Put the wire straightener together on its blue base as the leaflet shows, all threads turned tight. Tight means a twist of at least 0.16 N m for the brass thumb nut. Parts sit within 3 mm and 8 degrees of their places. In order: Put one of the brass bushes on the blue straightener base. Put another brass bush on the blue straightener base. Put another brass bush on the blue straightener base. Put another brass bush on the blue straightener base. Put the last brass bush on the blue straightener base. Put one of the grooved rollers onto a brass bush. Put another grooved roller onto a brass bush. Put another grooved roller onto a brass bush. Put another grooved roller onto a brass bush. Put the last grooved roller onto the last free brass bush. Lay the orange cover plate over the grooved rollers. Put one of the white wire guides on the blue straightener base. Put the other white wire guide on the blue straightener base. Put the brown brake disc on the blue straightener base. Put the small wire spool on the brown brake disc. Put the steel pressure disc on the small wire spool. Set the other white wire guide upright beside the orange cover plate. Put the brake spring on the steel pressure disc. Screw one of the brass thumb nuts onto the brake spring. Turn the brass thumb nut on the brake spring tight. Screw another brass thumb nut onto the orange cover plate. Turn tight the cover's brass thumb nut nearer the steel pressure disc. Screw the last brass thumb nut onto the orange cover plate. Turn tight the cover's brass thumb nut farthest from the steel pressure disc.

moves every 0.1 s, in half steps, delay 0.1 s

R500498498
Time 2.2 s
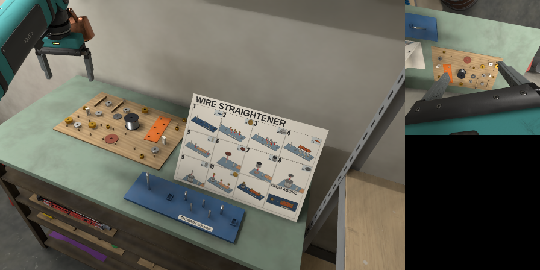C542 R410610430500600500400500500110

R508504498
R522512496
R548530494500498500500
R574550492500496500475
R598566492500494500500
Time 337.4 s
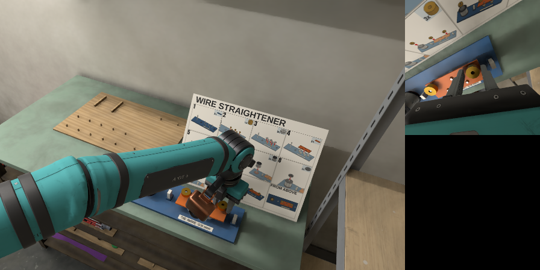C542 R526677370500600500581500441037

R499498498500372500500
R499496498500356500500
R498496499500352500500
R498496498500350500500
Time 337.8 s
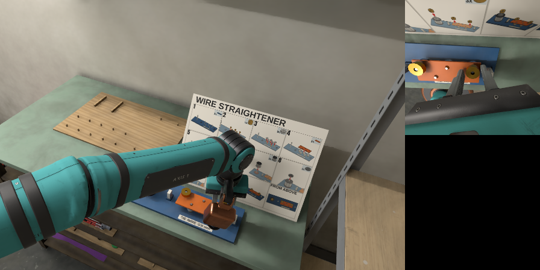C542 R526677370500600500600500500037

R498498498500348500500
R499498498500348500500
R498498499500348500500
R498496499500348500500
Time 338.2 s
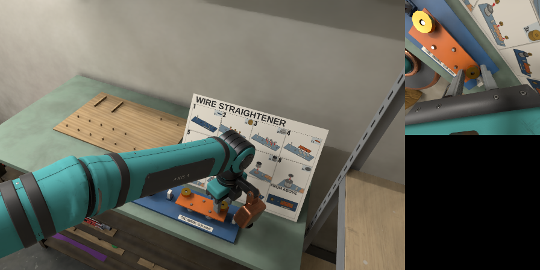C542 R527677370500600500570500572037

R499496498502348499500
R499496498502348499500
R497498497502350499500
R498498498500350500500
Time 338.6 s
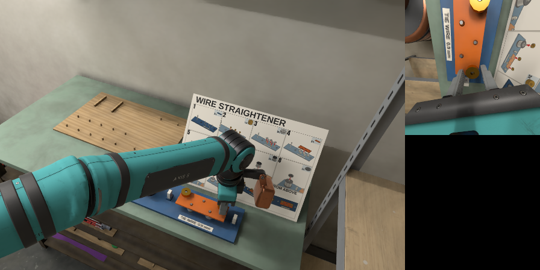C542 R527677371500600500497500600037

R498498498500348500500
R498498499500356500500
R498498499502392501500
R497496497501436501483
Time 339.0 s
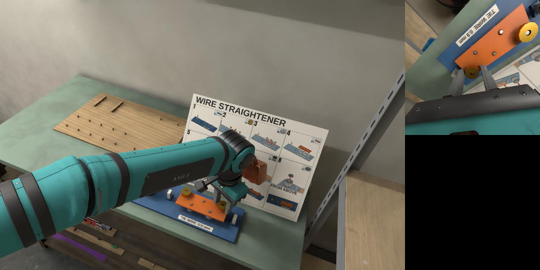C542 R526677371500600499427500569037

hold
hold
hold
hold
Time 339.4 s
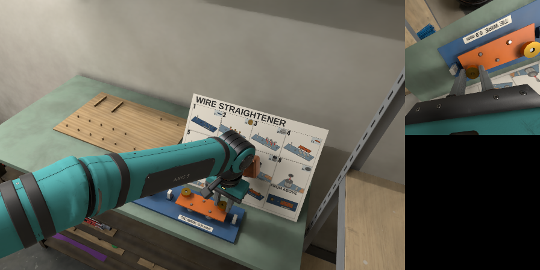C542 R527677370500600500415500553029

hold
R497496499500546500500
R497496499500590500500
R497496499500628500500
R499496499500644500500
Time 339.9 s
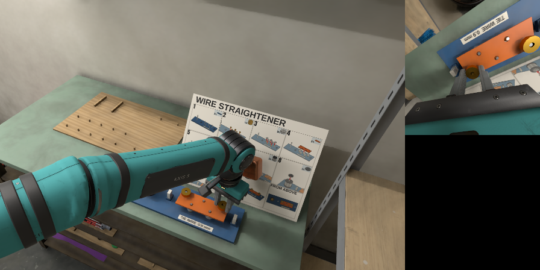C542 R527677370500600500425500566029

R498496499500650500500
R498496499500654500500
R498496499500654500500
R498496498500652500500
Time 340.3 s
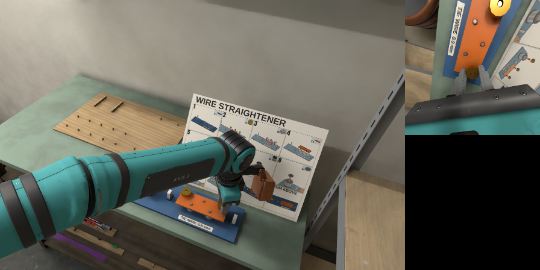C542 R526677370500600500492500600029

R498498498500652500500
R497498499500652500500
R496498498500652500500
R497498497499652501500
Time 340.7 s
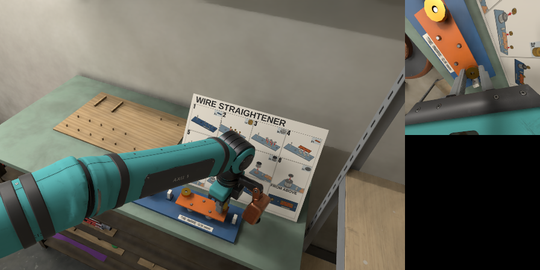C542 R527677371500600500567500574029

R497498498499652502500
R497498496499652502500
R497498497500652500500
R496498498500644500500
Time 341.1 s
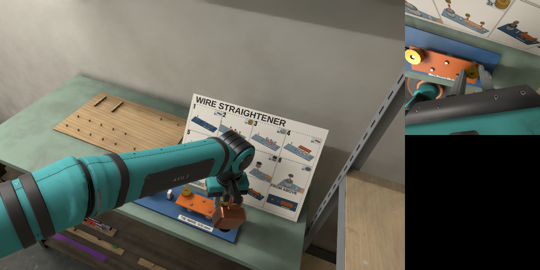C542 R527677371500600500600500504029

R497498496500606500500
R497496497500564500510
R496496497498528501509
hold
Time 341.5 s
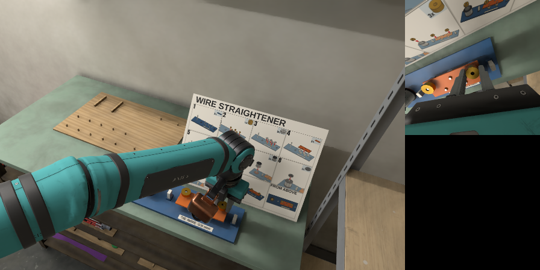C542 R527677370501600500583500444036

hold
hold
R499498498
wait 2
R499498498502454499500
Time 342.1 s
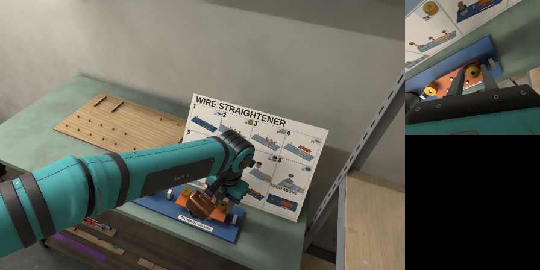C542 R526677370500600499580500440038

R499498498503410500500
R499498498501372502500
R499496498500358500500
R498496499500352500500
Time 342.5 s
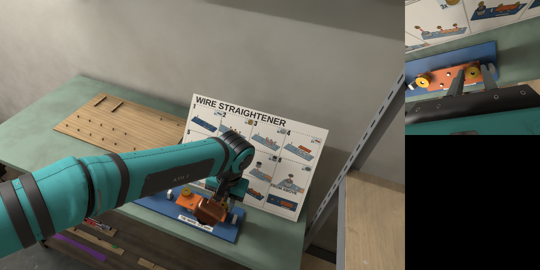C542 R526677370500600500596500471038

R498496498500350498500
R496498498500348500500
R499498498501348498500
R498498499500348500500
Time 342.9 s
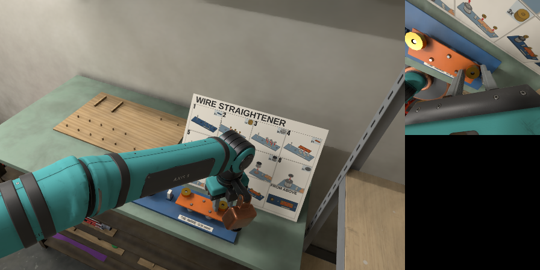C542 R526677370500600500588500547038

R498496499501348498500
R499496498500348500500
R498496496502348499500
R497498497500348500500
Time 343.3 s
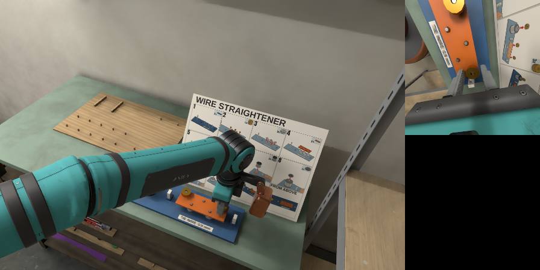C542 R526677371500600500527500596038

R498498498502348500500
R498498498500348500500
R498498499502356501500
R498498499500394500500
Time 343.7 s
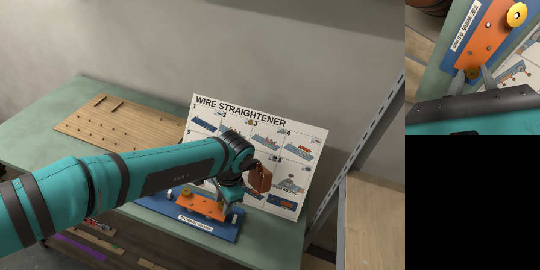C542 R526677370500600500449500586038

R499496499500438500483
hold
hold
hold
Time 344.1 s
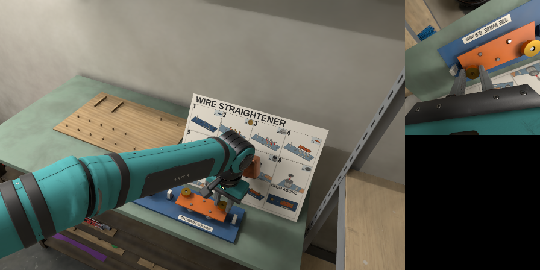C542 R527677370500600499416500555029

hold
hold
R497496499502544499500
R497496499502588499500
R497496499502628499500
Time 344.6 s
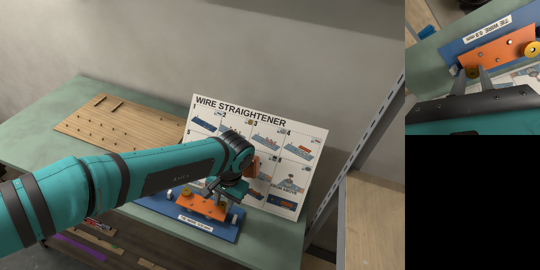C542 R527677370500600499417500556029

R499496499500644500500
R498496499500650500500
R498496499500652500500
R498496499500652500500
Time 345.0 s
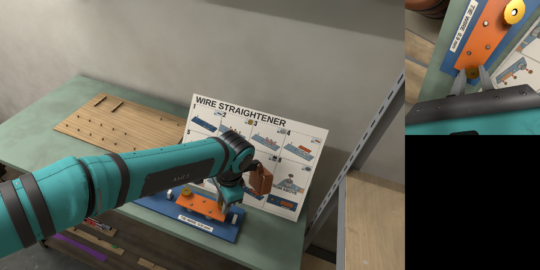C542 R526677370500600500472500596029

R498496498500652500500
R498496498500652500500
R497496499500652500500
R496498498500652500500
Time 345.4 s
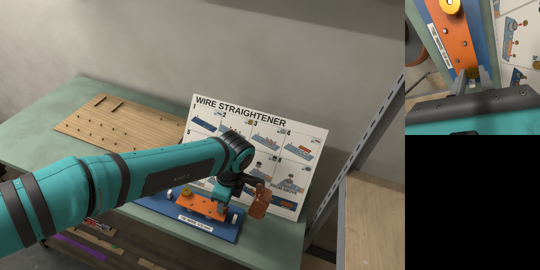C542 R526677371500600500550500587029

R497498497500652500500
R497498498500652500500
R497498496500652500500
R497498497500652500500
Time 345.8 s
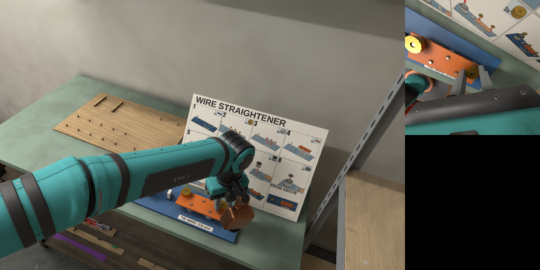C542 R527677371500600500597500524029

R496498498500644500500
R497496496500608500500
R497496497500564500510
R496496497500528500509
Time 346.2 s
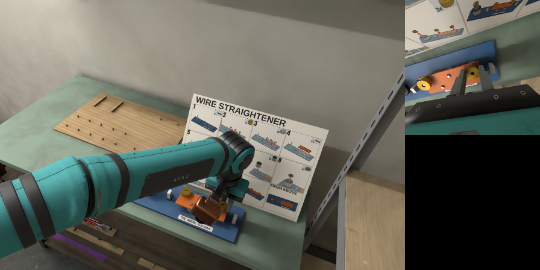C542 R527677371500600500587500451029

hold
hold
hold
R499498498
